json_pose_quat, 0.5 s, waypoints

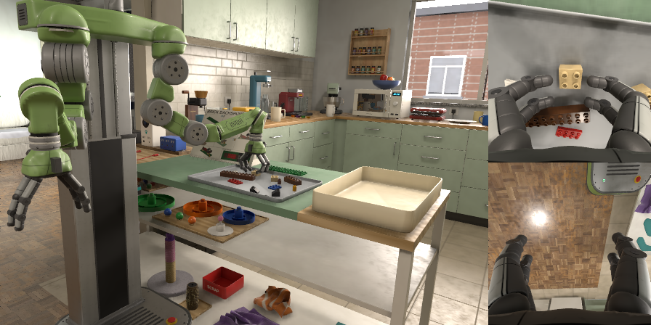R 353 -394 114, 0 0 -100, 0 100 0, 126, tips 18 -74 147, 18 74 147, -18 74 147, -18 -74 147. L 230 550 18, 0 -5 -100, 100 7 0, 46, tips 18 31 131, 18 -31 130, -18 -31 130, -18 31 130. Base. Camera 1162 -743 407, -59 78 -21, 79 61 3
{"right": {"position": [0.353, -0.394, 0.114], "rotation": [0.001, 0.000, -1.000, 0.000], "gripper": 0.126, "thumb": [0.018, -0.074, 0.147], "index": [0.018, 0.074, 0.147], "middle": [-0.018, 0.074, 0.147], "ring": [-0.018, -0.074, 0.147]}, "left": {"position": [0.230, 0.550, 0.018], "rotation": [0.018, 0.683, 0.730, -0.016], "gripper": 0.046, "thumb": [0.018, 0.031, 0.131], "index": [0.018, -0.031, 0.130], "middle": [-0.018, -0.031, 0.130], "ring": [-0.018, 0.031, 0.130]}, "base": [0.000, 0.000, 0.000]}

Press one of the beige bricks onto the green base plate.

{"right": {"rotation": [0.000, 0.000, -1.000, 0.000]}, "left": {"gripper": 0.025, "thumb": [0.018, 0.022, 0.129], "index": [0.018, -0.019, 0.128], "middle": [-0.018, -0.019, 0.128], "ring": [-0.018, 0.019, 0.128]}}
